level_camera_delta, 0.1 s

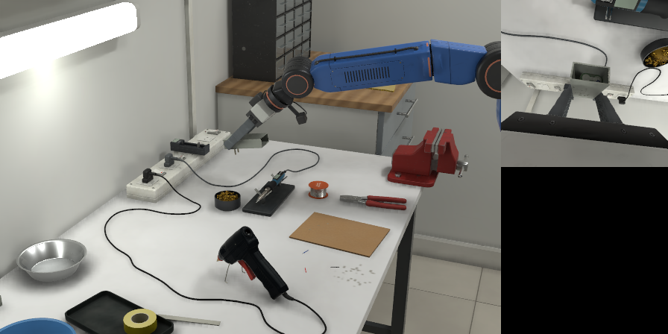R -48 672 1814, -63 73 27, -39 0 -92, 51. Camera 790, 0 38 92, 100 0 0

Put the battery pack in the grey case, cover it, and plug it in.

R486500555504499510490
